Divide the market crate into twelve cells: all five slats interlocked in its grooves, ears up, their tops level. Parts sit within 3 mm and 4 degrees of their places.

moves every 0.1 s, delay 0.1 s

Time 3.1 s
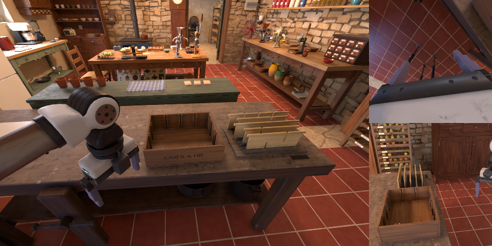C536 R458594309494600498550505587110e418548232

hold
B504498500
B516495500
B531489500
B544485500
B553481499
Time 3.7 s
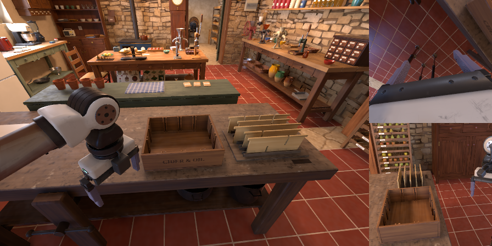C536 R458593309495600498550504587110e417548230

B556480499
B553481499
B545484500
B533489500
B518494500
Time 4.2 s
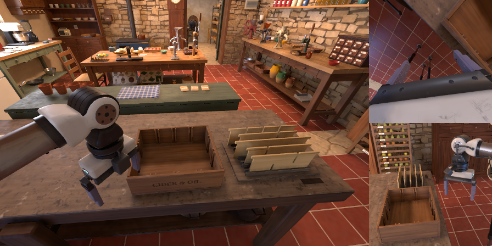C536 R458594309494600498550505586110e417548230

hold
hold
hold
hold
hold
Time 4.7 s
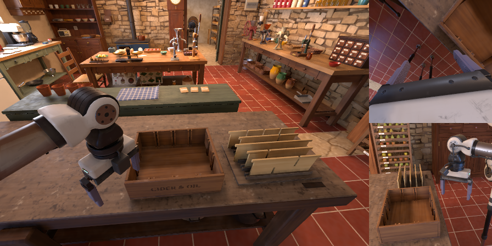C536 R458593309494600498550505587110e418548232

hold
R501500500500500500460
R505500504500503499460
R512500508500507498460
R523501516500513497500
R533501522500518496460
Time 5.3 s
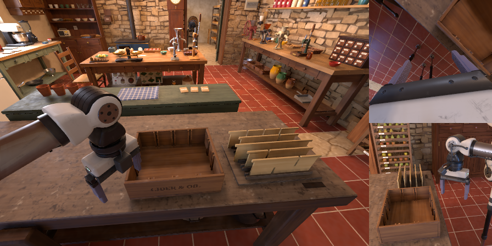C536 R461593310496600498554504584094e417548235

R543502529500523495460
R548503532501526494460
R550504534502527493463
R551504534503527493500
R551504534503527493500
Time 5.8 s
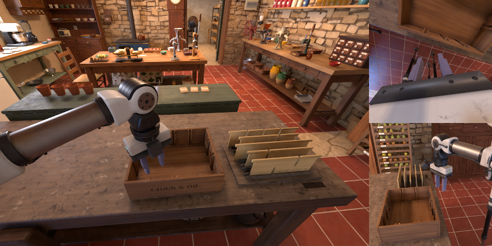C536 R482595325504600499583497556030e417549261

R551504534504527493500e516515558
R550504534505527493500e519517555
R550504534505527493500e522517552
R550504534506527493500e526516549
R550505534507527494500e528516546
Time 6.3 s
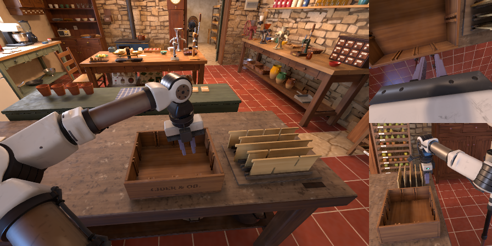C536 R508597343516599500598484510022e426556291

R550505534508527494500
R550505534508527494500
R550505535509526493500
R550505535509526493500
R550505535510526494500
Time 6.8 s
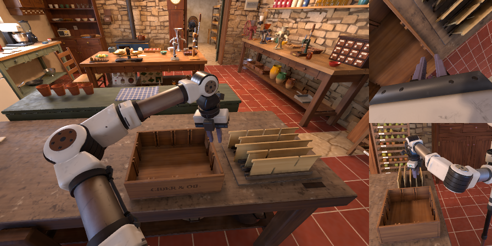C536 R533599361527596502589476461022e443563313

R550505534511526494500
R550506534511525494500
R549507535512525494500
R549507535513525494500
R549507535513525494500
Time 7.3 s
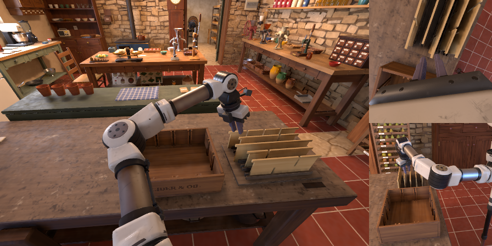C536 R559602378538592503559478422022e464570328

R548509534513524494500
R545510532513522495500
R538511528512518496500
R530510523510514496500
R519509516507510497500
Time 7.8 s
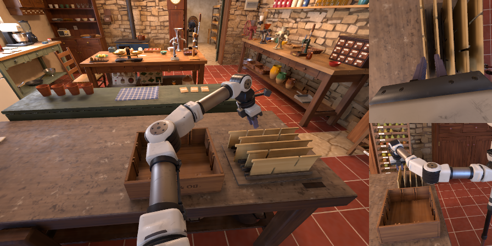C536 R583606395548588504520494402022e488576335

R510508510504506498500
R504504505
R501501502501500500500
hold
hold
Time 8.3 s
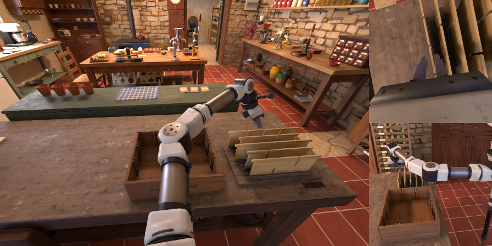C536 R589609399551586505510500401022e495578336

hold
R502507500
R505514500
R508521500500500499500
R509524500
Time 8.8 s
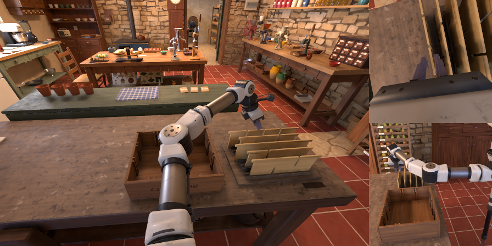C536 R590613400551586505510500401022e495579336

R509525500
R508523501
R506517501
R504510500501500500478
R502505500
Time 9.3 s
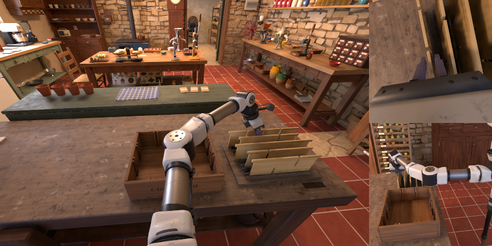C536 R594624400551586505510500401022e498585336

R501503500500500500500
hold
hold
hold
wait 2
R500494500
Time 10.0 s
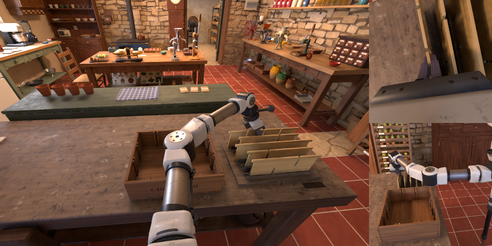C536 R594625400551586505510500401005e498586336

R500486500
R500472500
R500461500
R500450500
R499445500
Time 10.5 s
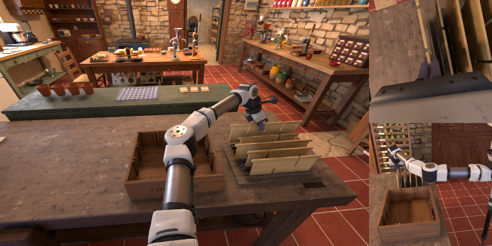C536 R594612400551586505510500401005e499581336

R495444498
R487450495
R471464490
R456478485
R447489482e445505495
